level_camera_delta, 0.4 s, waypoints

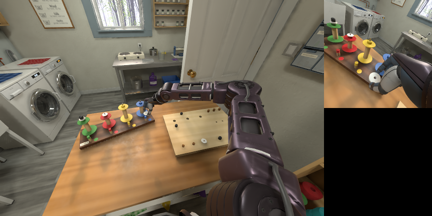R -89 406 453, -29 94 -18, -58 -2 82, 14, tips 13 20 104, 12 55 106, 5 38 52, -9 35 47, -18 35 42. Base. Head -32 39. Camera 550, 0 64 77, 100 0 0

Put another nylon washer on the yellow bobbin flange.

R411476541501500500486t501509498i502491498m500500500r500500500l500500500 B500500500 E500500
